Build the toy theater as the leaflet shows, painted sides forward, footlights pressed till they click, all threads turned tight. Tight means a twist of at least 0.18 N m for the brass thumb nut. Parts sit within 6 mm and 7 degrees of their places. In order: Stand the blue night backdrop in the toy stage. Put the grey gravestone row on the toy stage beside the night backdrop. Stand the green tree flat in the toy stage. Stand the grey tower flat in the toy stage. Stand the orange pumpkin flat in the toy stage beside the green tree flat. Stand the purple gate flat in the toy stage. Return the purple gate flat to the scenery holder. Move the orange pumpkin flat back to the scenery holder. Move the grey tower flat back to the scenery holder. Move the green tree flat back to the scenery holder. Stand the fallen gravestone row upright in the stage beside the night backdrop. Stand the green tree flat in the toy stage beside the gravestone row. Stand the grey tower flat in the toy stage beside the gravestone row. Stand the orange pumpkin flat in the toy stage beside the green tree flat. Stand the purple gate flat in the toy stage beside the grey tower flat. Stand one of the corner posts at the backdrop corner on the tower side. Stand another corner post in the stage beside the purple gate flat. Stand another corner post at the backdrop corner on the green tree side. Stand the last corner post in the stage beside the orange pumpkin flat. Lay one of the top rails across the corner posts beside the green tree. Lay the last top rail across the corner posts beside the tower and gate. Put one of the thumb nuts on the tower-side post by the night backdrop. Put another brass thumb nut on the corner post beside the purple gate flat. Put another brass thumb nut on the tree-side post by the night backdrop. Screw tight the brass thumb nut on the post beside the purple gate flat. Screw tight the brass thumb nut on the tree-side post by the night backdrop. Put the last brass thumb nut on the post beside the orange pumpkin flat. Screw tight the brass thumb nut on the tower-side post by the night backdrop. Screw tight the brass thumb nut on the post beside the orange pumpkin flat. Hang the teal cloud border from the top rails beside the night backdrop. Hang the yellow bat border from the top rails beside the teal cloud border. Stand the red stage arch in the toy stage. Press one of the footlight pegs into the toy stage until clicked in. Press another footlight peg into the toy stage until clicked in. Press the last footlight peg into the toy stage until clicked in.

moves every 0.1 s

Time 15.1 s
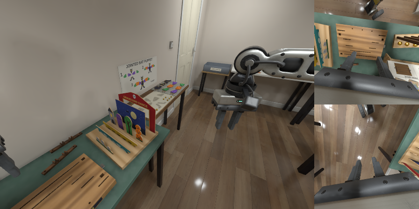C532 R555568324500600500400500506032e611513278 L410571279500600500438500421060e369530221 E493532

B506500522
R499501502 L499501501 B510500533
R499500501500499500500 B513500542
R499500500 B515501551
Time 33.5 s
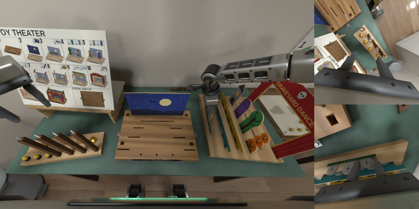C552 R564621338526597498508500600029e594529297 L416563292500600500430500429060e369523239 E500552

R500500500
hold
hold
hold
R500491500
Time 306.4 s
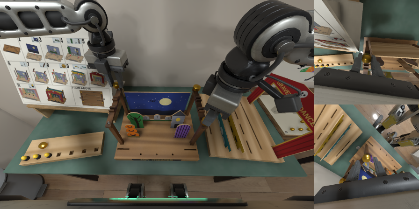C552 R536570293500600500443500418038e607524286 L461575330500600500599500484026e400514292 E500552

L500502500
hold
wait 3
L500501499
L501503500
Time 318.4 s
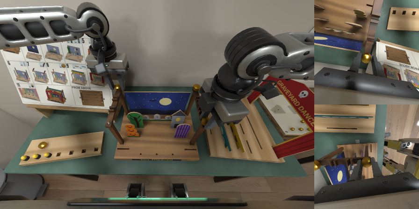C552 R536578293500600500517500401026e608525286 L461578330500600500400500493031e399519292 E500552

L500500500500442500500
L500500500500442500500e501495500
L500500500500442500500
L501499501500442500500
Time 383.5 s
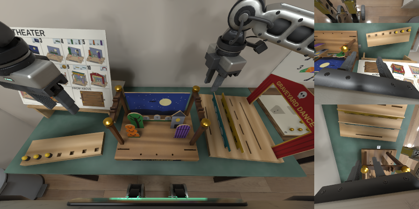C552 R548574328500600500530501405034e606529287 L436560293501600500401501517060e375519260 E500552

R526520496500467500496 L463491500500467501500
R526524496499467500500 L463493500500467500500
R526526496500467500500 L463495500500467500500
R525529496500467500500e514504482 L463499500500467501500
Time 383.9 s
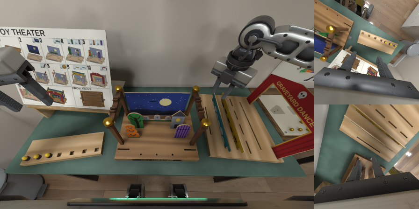C552 R560584327500600500572500430030e613533279 L420557293501600500405501468060e370523246 E500552

R526532495500467500500 L463502499500467501500
R526535496500467500500 L466507500500470500500
R525538496500467500500 L472511500500475500500
R523542496500470500500 L482514500499484500500
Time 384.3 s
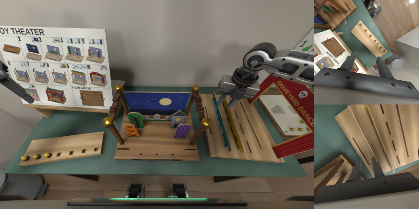C552 R570599325500600500596500472030e618535272 L407560293501600500427501432060e369526235 E500552

R519542497500476500500 L490513500500492501500
R512533498500485500500 L496508500500497501500
R506522499501492500500
R502513500
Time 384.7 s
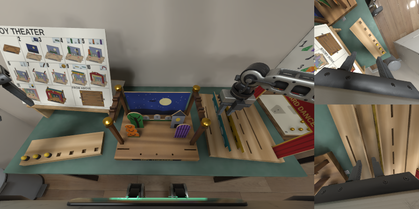C552 R575612324500600500600500492030e619539269 L405563292500600500430500429060e369527233 E500552

R500507500
R499502500500500500500
hold
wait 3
R500506500
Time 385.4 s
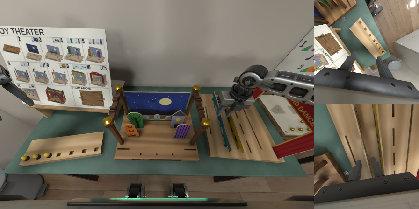C552 R575613324500600500600500492030e619540269 L405563292500600500430500429060e369527233 E500552

R500513500
R500517500
R500517501
R500515500
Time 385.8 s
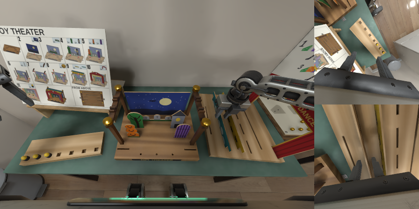C552 R575620324500600500600500492030e618542270 L405563292500600500430500429060e369527233 E500552

R500511500
R500505500
hold
hold
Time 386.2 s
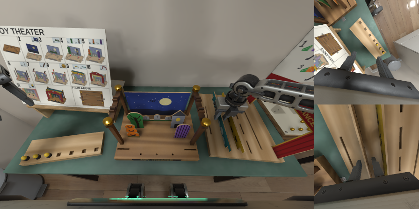C552 R575623324500600500600500492030e617543271 L405563292500600500430500429060e369527233 E500552

R500500500500500500470
hold
hold
hold
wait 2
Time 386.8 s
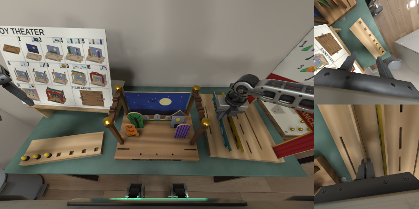C552 R575623324500600500600500492003e617543271 L405563292500600500430500429060e369527233 E500552

R500491500
R500481500
R500468500
R499459500500499500500e505484496
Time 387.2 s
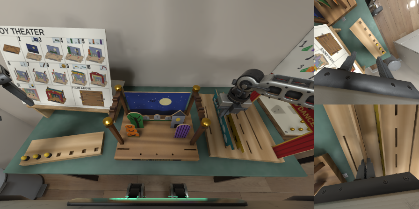C552 R575615324500600500600500492003e618541269 L405563292500600500430500429060e369527233 E500552

R496452500500497500500e504481498
R492448499499495500500
R486447499499492500500
R482449499500489500500
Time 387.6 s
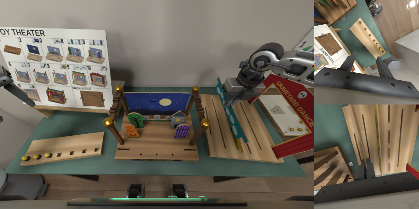C552 R571594324500600500600500499003e619534270 L405564292500600500430500429060e369527233 E500552

R476452498500486500500
R471454498500482500500
R465458498500479500500
R461463497499476500500
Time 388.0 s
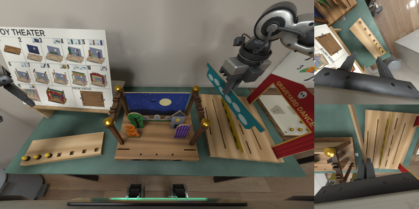C552 R559574323500600501597500525003e615529277 L405563292500600500430500429060e369527233 E500552

R457468497499474500500e477485528
R454472497500472500500
R451477497500470500500
R449482497500468501500e466482527
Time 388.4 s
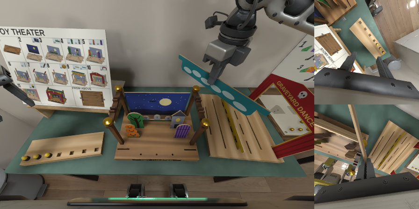C552 R540561321501600500578499563003e603523290 L405563292500600500430500429060e369527233 E500552

R447488496500467501500e463482525
R446493496500467500500e460488524
R446500496500467500500
R447506496500468501500
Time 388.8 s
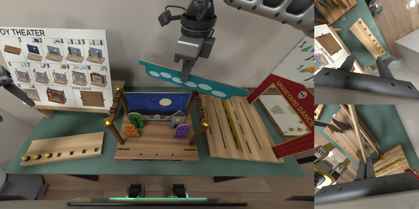C552 R516558319501600500538500592003e585517301 L405563292500600500430500429060e369527233 E500552

R451515497500470501500
R459522497500474501500
R474523498500484500500
R488519499500493500500
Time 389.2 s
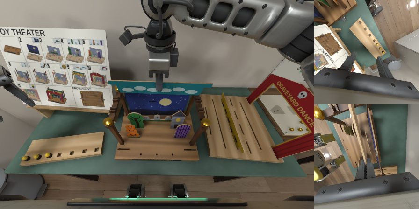C552 R499566318501600500503500600003e570521306 L405564292500600500430500429060e369527233 E500552

R496512500500497501500
R499507500
hold
hold
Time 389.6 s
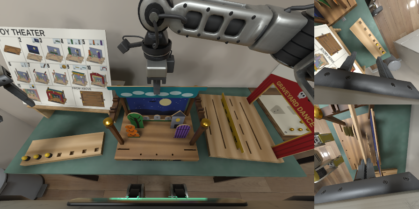C552 R498570318500600500500500600003e569523306 L405563292500600500430500429060e369527233 E500552

hold
R500500500
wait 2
R500501500
R500504500
R500505500
R500506500
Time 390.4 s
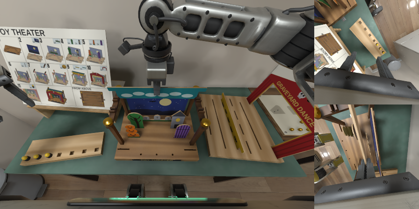C552 R498571318500600500500500600003e569524306 L405563292500600500430500429060e369527233 E500552

R500506500
R500506500
R500505500
R500505500
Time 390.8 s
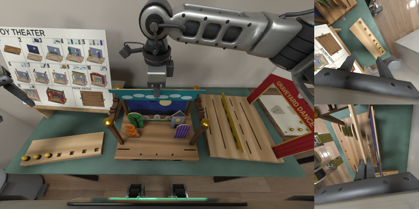C552 R498574318500600500500500600003e569525306 L405563292500600500430500429060e369527233 E500552

R500506500
R500506500
R500506500
R500505500
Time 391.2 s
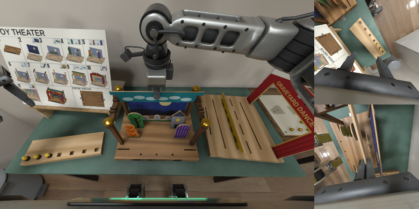C552 R498576318500600500500500600003e569527306 L405563292500600500430500429060e369527233 E500552

R500505500
R500506500
R500506500
R500505500
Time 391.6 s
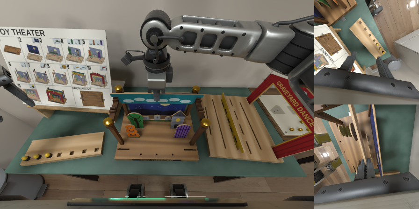C552 R498579318500600500500500600003e569528306 L405563292500600500430500429060e369527233 E500552

R500505500
R500506500
R500506500
R500506500
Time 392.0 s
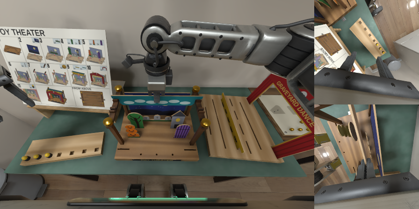C552 R498581318500600500500500600003e569529306 L405563292500600500430500429060e369527233 E500552

R500506501
R500505501
hold
hold
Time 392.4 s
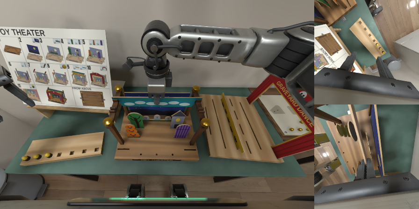C552 R498583318500600500500500600003e569530306 L405563292500600500430500429060e369527233 E500552

R500500501501500500521
hold
R500500500500500500500
R501494500
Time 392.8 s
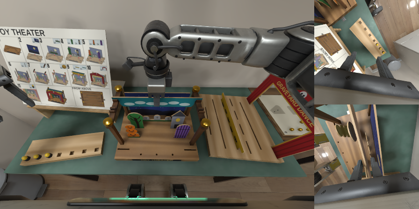C552 R498583318500600500500500600024e569530306 L405563292500600500430500429060e369527233 E500552

R501485500500501500500
R509477500500505500500
R522473501500512500506
R536476502500519500500
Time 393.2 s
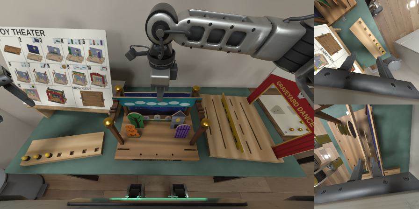C552 R503574318500600500509500600024e574526305 L405564292500600500430500429060e369527233 E500552

R546483502500524500500
R550490502500527500500
R552495502499528500500
R552500503499527500500
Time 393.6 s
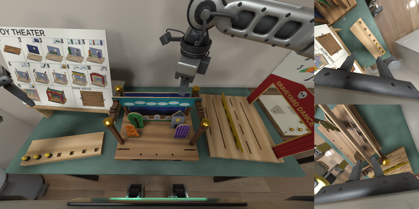C552 R523569319500600500546500589030e592524298 L405563292500600500430500429060e369527233 E500552

R552504503500527500500
R552507503500527499500e537501470
R551510502500527499500
R550513502500527499500
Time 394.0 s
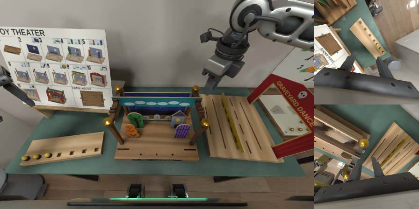C552 R546571321500600500577500563030e608525285 L405563292500600500430500429060e369527233 E500552

R549517503500526500500
R548520503500525500500
R547524502500525500500
R543528502500523500500
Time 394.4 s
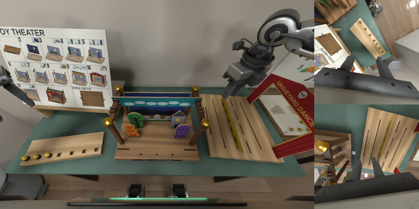C552 R567580322499600500596500529030e619529271 L405563292500600500430500429060e369527233 E500552

R540533502500521499500
R536537502500519499500
R531541502500516500500
R523544502500512500500
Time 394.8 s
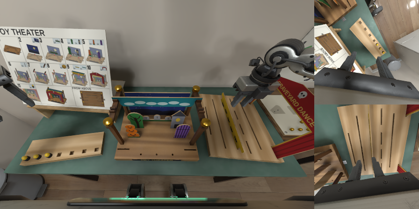C552 R582596323500600500600500501030e623533263 L405563292500600500430500429060e369527233 E500552

R516544501500509500500
R509537500500505499500e499506501
R504525500
R501514501501500500500
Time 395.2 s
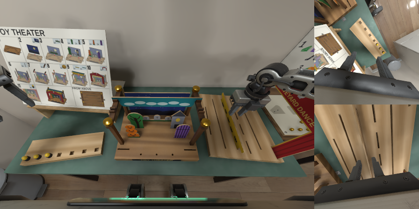C552 R587612323500600500600500492030e622536263 L405563292500600500430500429060e369527233 E500552

R500508500
hold
R500501500
hold
hold
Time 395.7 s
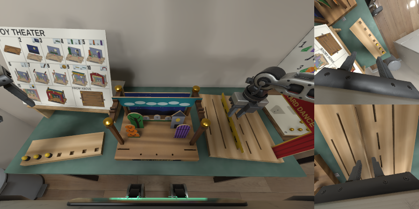C552 R587614323500600500600500492030e622537263 L405563292500600500430500429060e369527233 E500552

hold
R500506500
R500513500
R500517500
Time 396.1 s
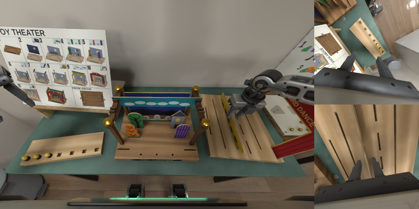C552 R587618323500600500600500492030e622538264 L405563292500600500430500429060e369527233 E500552

R500518500
R500515500
R500511500
hold
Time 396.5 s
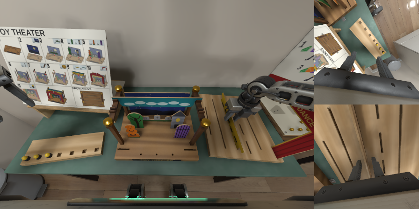C552 R587623323500600500600500492030e621540265 L405563292500600500430500429060e369527233 E500552

R500502500
R500500500500500500470
hold
hold
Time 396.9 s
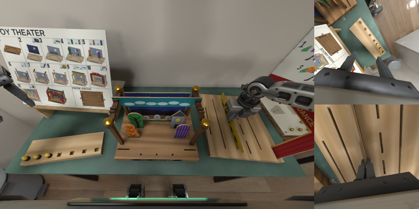C552 R587623323500600500600500492003e621540265 L405563292500600500430500429060e369527233 E500552

hold
hold
hold
R500491500
R500481500
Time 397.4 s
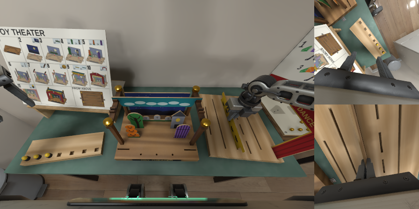C552 R587621323500600500600500492003e621540265 L405563292500600500430500429060e369527233 E500552

R500469500
R499461500
R495453499500498500500
R491449498500495500500
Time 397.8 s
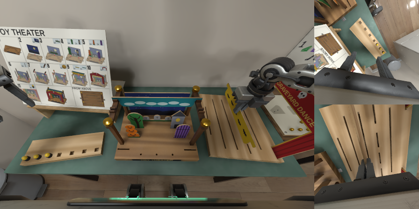C552 R586603323500600501600500494003e623535262 L405563292500600500430500429060e369527233 E500552

R485449497499492500500
R480451496499490500500e498486507
R474454496500486500500
R469457495500483500500
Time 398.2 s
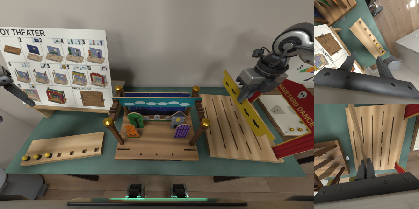C552 R577582321500600501599500512003e623529264 L405564292500600500430500429060e369527233 E500552

R463462493499481500500
R459466493499479500500
R456471492500477500500
R454475491500476500500
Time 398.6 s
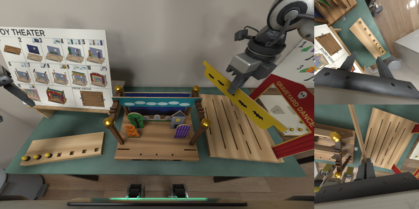C552 R559568317501600501590499543003e617525274 L405564292500600500430500429060e369527233 E500552

R452480491500475501500e477489530
R450484491500473501500e473488531
R449487491500473500500e469490532
R448490491500473500500e465493532
